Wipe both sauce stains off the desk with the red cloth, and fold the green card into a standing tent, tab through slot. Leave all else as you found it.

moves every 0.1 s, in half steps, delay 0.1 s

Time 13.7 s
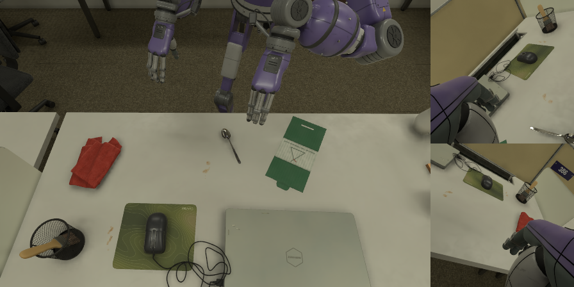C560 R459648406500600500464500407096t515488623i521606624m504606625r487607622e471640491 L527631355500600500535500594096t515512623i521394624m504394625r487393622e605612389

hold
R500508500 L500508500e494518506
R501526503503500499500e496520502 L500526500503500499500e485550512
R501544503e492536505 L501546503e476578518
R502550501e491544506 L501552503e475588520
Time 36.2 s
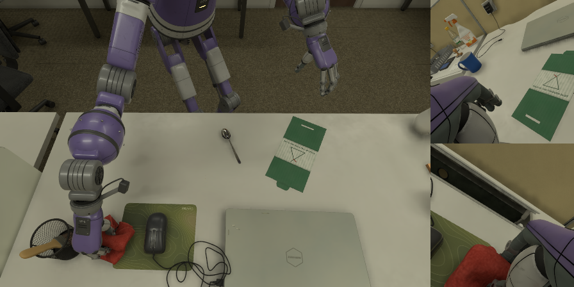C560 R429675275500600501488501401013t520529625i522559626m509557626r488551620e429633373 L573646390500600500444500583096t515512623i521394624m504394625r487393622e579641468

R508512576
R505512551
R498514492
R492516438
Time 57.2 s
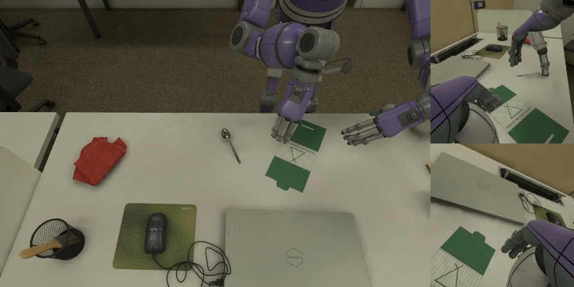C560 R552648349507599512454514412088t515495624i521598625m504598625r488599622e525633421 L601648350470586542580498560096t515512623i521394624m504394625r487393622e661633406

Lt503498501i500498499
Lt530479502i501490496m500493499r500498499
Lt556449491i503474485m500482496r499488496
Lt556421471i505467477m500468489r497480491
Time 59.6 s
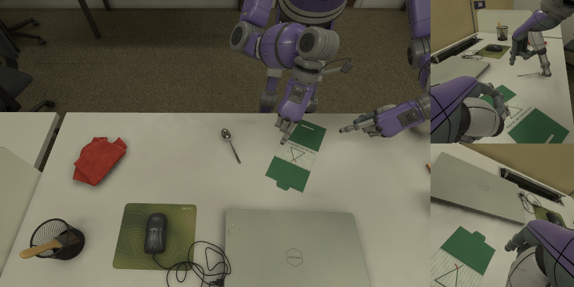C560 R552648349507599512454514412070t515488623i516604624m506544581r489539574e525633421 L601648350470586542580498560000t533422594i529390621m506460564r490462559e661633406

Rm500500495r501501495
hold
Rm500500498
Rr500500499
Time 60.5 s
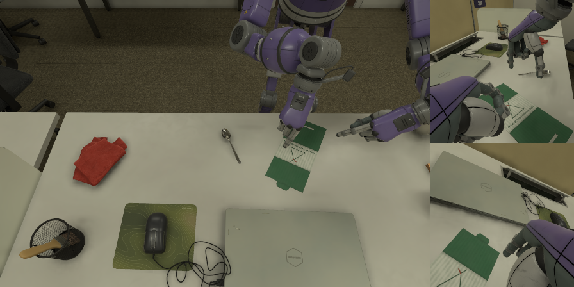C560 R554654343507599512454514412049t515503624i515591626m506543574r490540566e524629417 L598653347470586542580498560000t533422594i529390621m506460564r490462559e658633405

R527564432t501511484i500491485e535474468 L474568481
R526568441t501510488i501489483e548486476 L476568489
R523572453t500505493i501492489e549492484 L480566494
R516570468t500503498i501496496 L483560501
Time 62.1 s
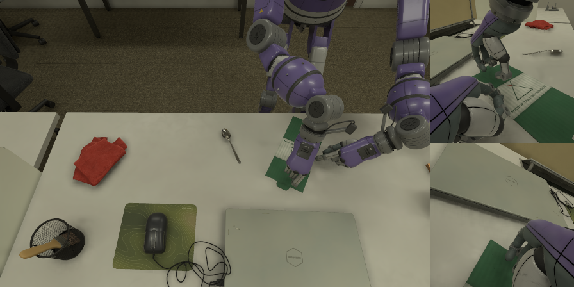C560 R561678326507599512454514412025t516519606i516575608m506543574r490540566e537625411 L590679344470586542580498560000t533422594i529390621m506460564r490462559e648635406

L501506498
L500508500
L500506504
L500508512
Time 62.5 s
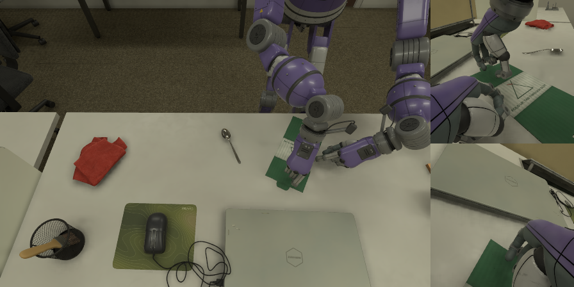C560 R561678326507599512454514412025t516519606i516575608m506543574r490540566e537625411 L590680344470586542580498560000t533422594i529390621m506460564r490462559e648636406

L500508522
L501508536
L501506546
L500506548
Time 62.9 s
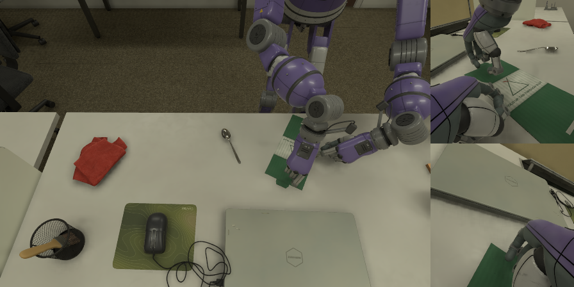C560 R561678326507599512454514412025t516519606i516575608m506543574r490540566e537625411 L590681350470586542580499560000t533422594i529388621m506460564r490462559e652640412

L501506543
L501508532
L501508517i499503501
L501508503501502498500i499504501
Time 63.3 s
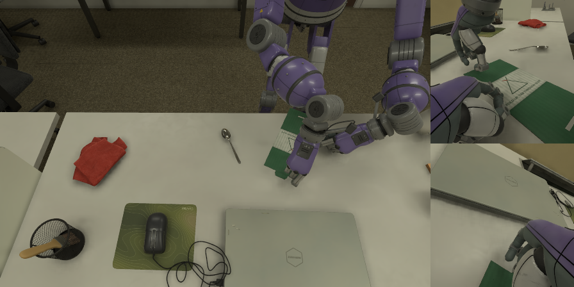C560 R561678327507599512454514412025t516519606i516575608m506543574r490540566e537625411 L590682357469586541580500560000t533422594i530386620m506460564r490462559e655644417

L499508497i498506502
L499506497i497507502
hold
hold
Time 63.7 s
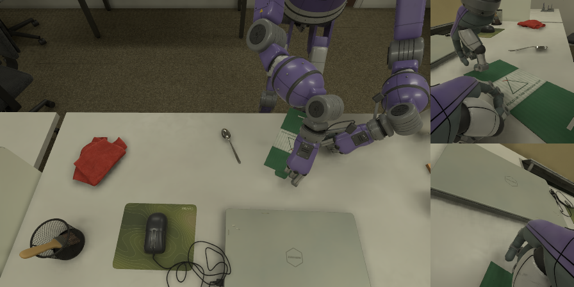C560 R561678327507599512454514412025t516519606i516575608m506543574r490540566e537625411 L590682356469586541580500560000t533422594i531388620m506460564r490462559e654643416

R500502500502498501500 L502508501
R501506498502496501500 Li496506503
R501508498 L502510501
R498510499500498500500
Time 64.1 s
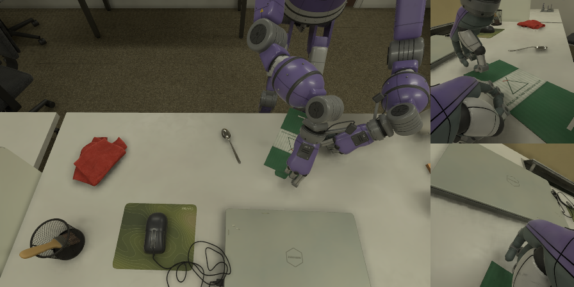C560 R561678326506599513455514412025t516519606i516575608m506543574r490540566e537625411 L590682356469586541580501560000t533422594i531388620m506460564r490462559e654643416

R498510499 Li495508503
R498510499
R500508500 Li494509503
R500510500
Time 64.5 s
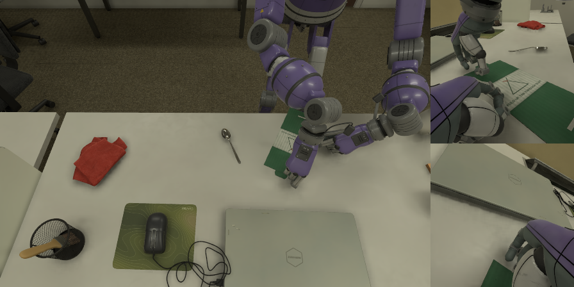C560 R561680326506599513456514411025t516519606i516575608m506543574r490540566e538625411 L590682356469586541580501560000t533422594i530388620m506460564r490462559e654643416

R500510500 Li494509504
R500510500 Li494510504
R501510498
R501510498 Li494509503
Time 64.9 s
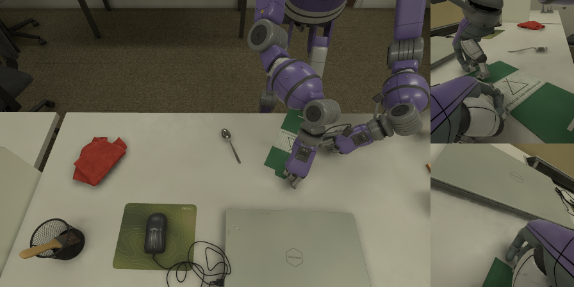C560 R561682326506599513456514411025t516519606i516574607m506543574r490540566e538625411 L590682356468586541580501560000t533422594i530389621m506460564r490462559e654643416

R500500500
hold
Ri500501501 Li494509503
hold
R501500498
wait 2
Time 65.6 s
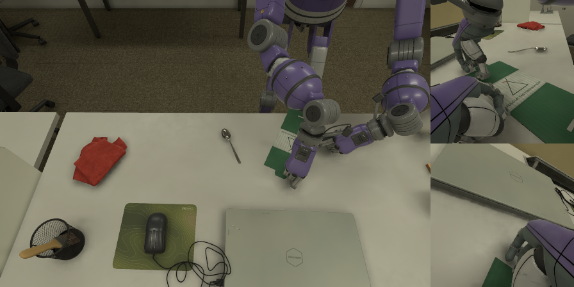C560 R561682326506599513456514411025t516519606i516575608m506543574r490540566e538625411 L590682356468586541580501559000t533422594i529389621m506460564r490462559e654643416

R501504498i500501500
hold
L503510502i494509502
hold
Li494510502
Ri499502501 Li494511503
R501502503
R501502506
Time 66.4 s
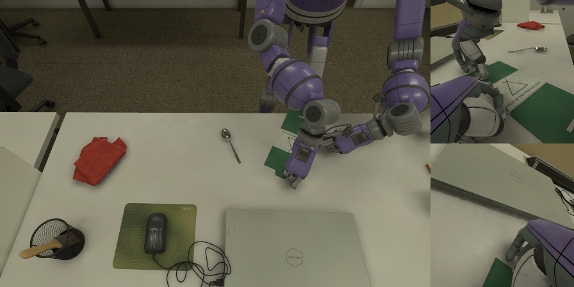C560 R561682327506599512456514411025t516519606i516576607m506543574r490540566e538626412 L590681356468586541580501559000t533422594i528389620m506460564r490462559e654643416

R503504507 Li495512504
R503504509
R505504510
R503504509i500499500
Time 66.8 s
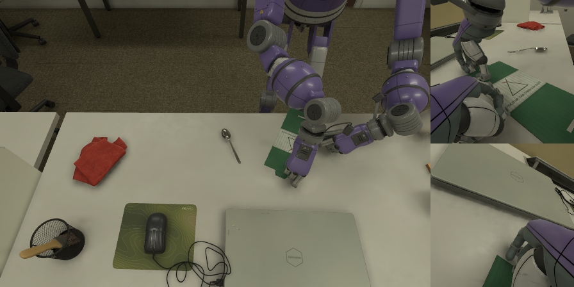C560 R562682328506599512456514411026t516519606i516577608m506543574r490540566e537627413 L590681356468586541580501559000t533422594i528390621m506460564r490462559e654643416

R503504509
R505506510i500498500
R499502497500500500500i500497500
Ri500496500
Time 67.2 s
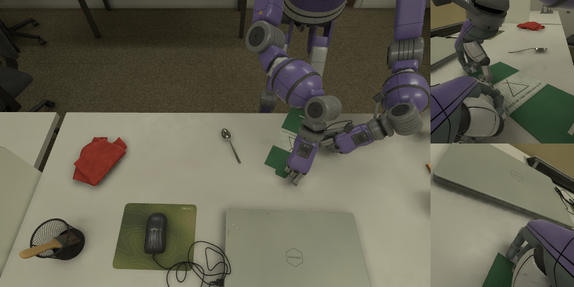C560 R562682329506599512456513411027t516519606i516578608m506543574r490540566e537628413 L590681356468586541580501559000t533422594i528391622m506460564r490462559e654643416

Ri500496500
R500502500 Li495509503
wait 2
R502504504502500501500 Li495508503
R503504507 L503512502
R503498507i500497500 Li495508502
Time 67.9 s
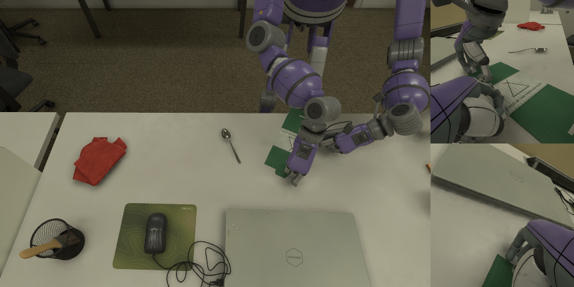C560 R562682329506599512456513411026t516519606i516577608m506543574r490540566e537627413 L590681356468586541580502559000t533422594i529392622m506460564r490462559e654643416

R502492504 L503510502
R502482504i501495499 Li495507502
R504474505 Li495506501
R506466509i501495498 Li495505501
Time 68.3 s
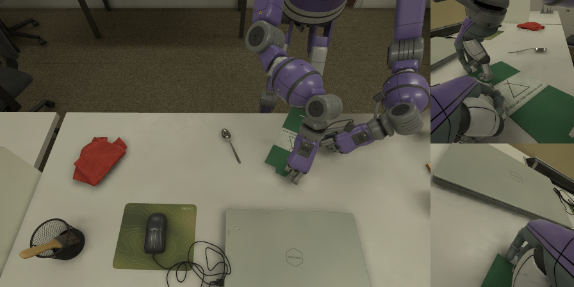C560 R563679330506599512456514411026t516519606i516577608m506543574r490540566e536627413 L590681356468586541580501559000t533422594i528393622m506460564r490462559e654643416

R509460513 Li495504501
R511456519i500494498 Li495504501
R514458526 L502510501
R517464532 Li495504501
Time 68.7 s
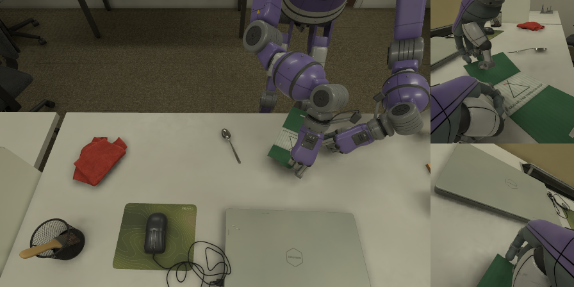C560 R564671332506599512456513411025t516519606i516575607m506543574r490540566e534628414 L590681356468586541580501559000t533422594i528393622m506460564r490462559e654643416

R517468532 Li495502501
R510472518i500497500
R497468505
R463464498i499502501 Li496502501
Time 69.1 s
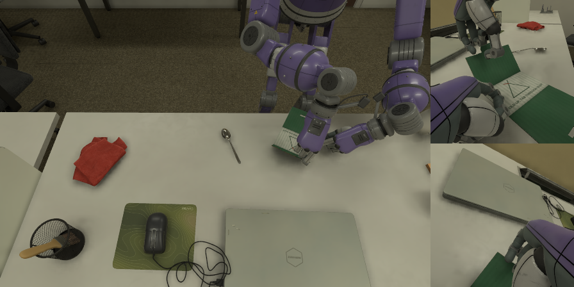C560 R567664337506599512456513411023t516519606i517571607m506543574r490540566e532628414 L590681356469586541580501559000t533422594i528392622m506460564r490462559e654643416

R437466502i499504501e452488505 Li496501501
R446478503
hold
hold
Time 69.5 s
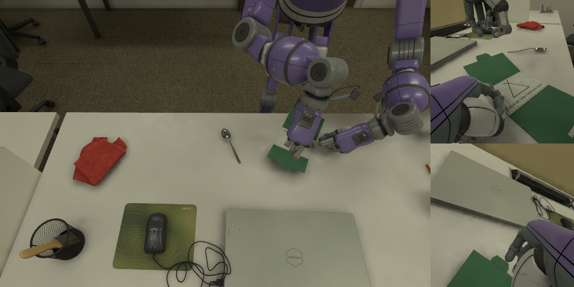C560 R557658338506599512456514411025t516519607i516575608m506543574r490540566e526627415 L590681356469586541580501559000t533422594i528393623m506460564r490462559e654643416

hold
Li496500500
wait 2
R499502497 Li496499499
hold
Li496499499
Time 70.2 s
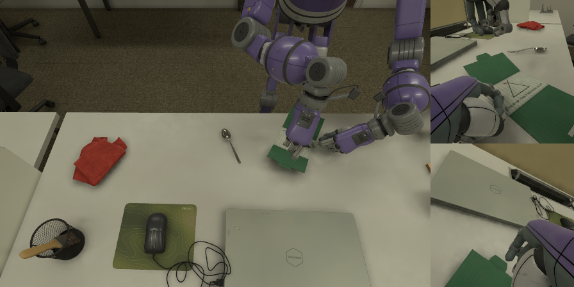C560 R557658338506599513456514411025t516519606i516575608m506543574r490540566e526626415 L590681356469586541580501559000t533422594i529392622m506460564r490462559e654643416

Li496499499
Li496499500
Rt500499501i500501502m500500501 Li496500500
Rt501495508i500507510m499501511r500499505 Li496501501
Rt502485516i501519517m498510532r499501525 Li496501501
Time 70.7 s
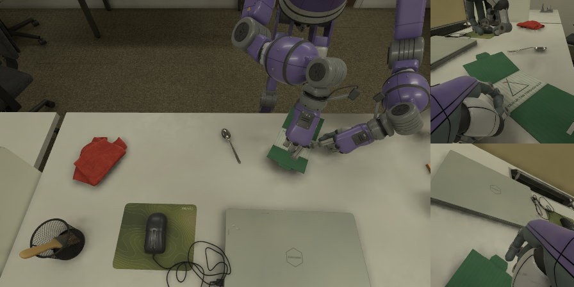C560 R557658338506599513456514411025t516519607i516575608m506543575r490540566e526626415 L590681356469586541580501559000t533422594i529390621m506460564r490462559e654643416

Rt500476515i502523514m498538546r498527550
Rt499476509i504519507m498559538r497554550
Rt500484502i504508501m499553519r498564529
Rt498493500i503506499m500527503r500539507
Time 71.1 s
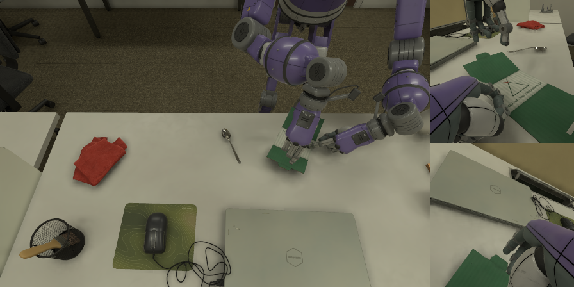C560 R557658338506599513456514411087t517493624i519602625m504587625r488575621e526626415 L590681356469586541580501559000t533422594i529390621m506460564r490462559e654643416

Rt498497499m501510499r500517498
Rr500507499
Rm500503500
R489502502497502501500t500506501i500491501m500493500r500495500
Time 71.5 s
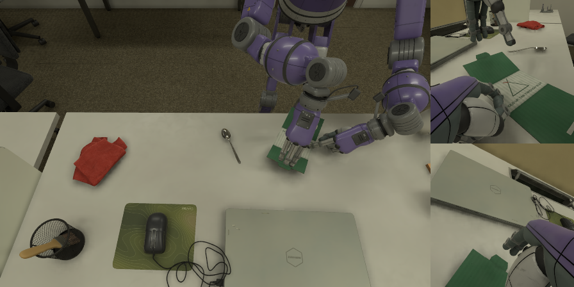C560 R557658338506599513456514411096t515488623i521606624m504605625r488603622e526626415 L590681356469586541580501559000t533422594i529390621m506460564r490462559e654643416

R470506509491502503500t500509501i500486501m500487500r500489500
R453522515486504507500t500509501i500492501r500489500
R447542516483504508500t500506500i500495500m500495500r500496500 L500510500i497501500
R457560511487502506500t500506500i500498500m500497500r500496500
